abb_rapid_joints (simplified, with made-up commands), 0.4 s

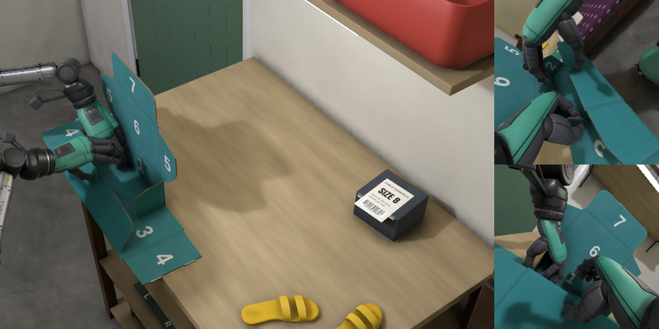R joints 23 12 -52 103 -37 -66 63, 524 14 878, 53 -1 -85, 85 -2 53, 61, tips 16 10 124, 21 86 125, 4 86 125, -12 87 121, -27 89 109. L joints 52 23 -45 66 69 -74 -67, 566 109 823, 12 13 -98, -4 99 12, 23, tips 16 -41 123, 20 -53 122, 2 -104 126, -12 -107 122, -29 -105 102. Torso joints 285. Base. Camera 142 -1145 1978, 41 60 -68, 83 -56 0
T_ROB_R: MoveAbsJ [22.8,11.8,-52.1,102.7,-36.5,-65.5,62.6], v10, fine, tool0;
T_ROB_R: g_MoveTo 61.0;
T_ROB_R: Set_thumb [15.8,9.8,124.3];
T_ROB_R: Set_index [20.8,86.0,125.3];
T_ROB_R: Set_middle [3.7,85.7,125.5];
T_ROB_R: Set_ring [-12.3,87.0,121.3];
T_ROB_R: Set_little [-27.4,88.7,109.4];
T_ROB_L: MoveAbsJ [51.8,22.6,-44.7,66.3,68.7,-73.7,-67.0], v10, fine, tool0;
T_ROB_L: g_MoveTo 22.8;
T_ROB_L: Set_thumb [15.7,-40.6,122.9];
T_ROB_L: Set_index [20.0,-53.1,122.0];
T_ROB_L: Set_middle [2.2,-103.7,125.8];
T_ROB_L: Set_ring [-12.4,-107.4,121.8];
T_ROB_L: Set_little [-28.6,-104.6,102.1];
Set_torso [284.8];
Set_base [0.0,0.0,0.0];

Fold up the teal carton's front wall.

T_ROB_R: MoveAbsJ [16.6,13.2,-53.6,110.5,-44.9,-69.5,64.5], v150, fine, tool0;
T_ROB_R: g_MoveTo 58.8;
T_ROB_R: Set_thumb [17.8,12.8,124.3];
T_ROB_R: Set_index [20.7,85.6,125.3];
T_ROB_R: Set_middle [3.7,85.8,125.5];
T_ROB_R: Set_little [-27.3,88.7,109.5];
T_ROB_L: MoveAbsJ [52.6,21.3,-46.4,63.4,66.7,-73.8,-66.4], v30, fine, tool0;
T_ROB_L: g_MoveTo 7.3;
T_ROB_L: Set_thumb [16.1,-56.2,116.5];
T_ROB_L: Set_index [19.6,-41.3,115.7];
T_ROB_L: Set_middle [0.4,-102.5,127.5];
T_ROB_L: Set_little [-28.3,-104.9,102.0];
Set_torso [283.8];
Set_base [0.0,0.1,0.0];
